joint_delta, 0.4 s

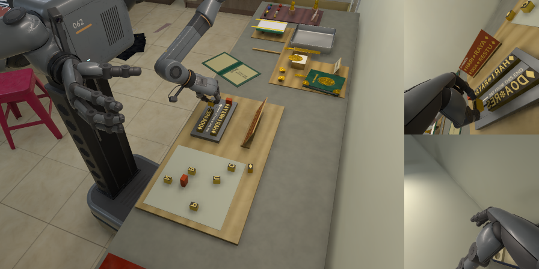R joints -38 95 63 140 -143 59 -21, 515 -279 522, 89 43 -12, 44 -90 4, 96, tips 17 -13 122, 29 106 123, 6 107 125, -18 107 121. L joints 60 60 -110 136 19 -108 120, 381 215 79, -7 42 -90, -92 -38 -11, 9, tips 17 -28 123, 25 -64 125, 6 -44 69, -13 -41 61. Torso joints 712. Camera 864 -556 849, -39 56 -73, 85 53 -5

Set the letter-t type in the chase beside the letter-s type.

R500500500500500501500500 L489492499486500498508491t500496499i500504499m500500500r500500500
